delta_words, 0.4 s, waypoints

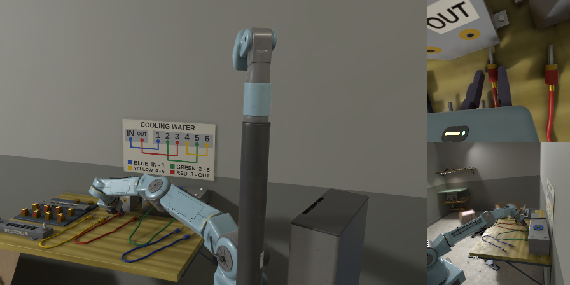R -395 618 1465, 23 77 59, 93 1 -37, 26. Base. Camera 636, 0 20 98, 100 -2 0

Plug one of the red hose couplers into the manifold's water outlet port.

R down 4 away 1 tipaway 0 B500500500
